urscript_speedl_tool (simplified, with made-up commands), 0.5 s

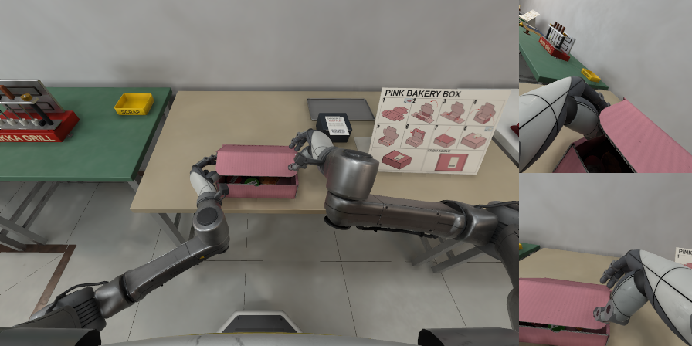R 95 458 418, -42 85 33, 25 -23 94, 46, tips 13 18 134, 26 81 136, 7 81 136, -11 43 71. L -131 543 465, 39 32 87, 88 14 -45, 1, tips 17 -44 134, 27 -63 137, 7 -59 136, -11 -47 60. Base. Head 0 52. Camera 679, 0 79 62, 100 0 0

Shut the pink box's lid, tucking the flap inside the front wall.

right: speedl(in_tool([0.090, 0.001, 0.044, 0.35, -0.38, -0.50]), a=5)
right: rq_move(99)
right: set_thumb([-0.003, -0.018, 0.000])
right: set_index([0.000, 0.020, 0.000])
right: set_middle([0.000, 0.019, 0.000])
right: set_ring([0.000, 0.000, 0.000])
left: speedl(in_tool([0.000, 0.000, 0.000, 0.00, 0.00, 0.00]), a=5)
left: rq_move(255)
left: set_thumb([0.002, -0.002, -0.002])
left: set_index([0.000, 0.000, 0.000])
left: set_middle([0.000, 0.000, 0.000])
left: set_ring([0.000, 0.000, 0.000])
set_base([0.000, 0.000, 0.000])
set_head([0.00, 0.00])
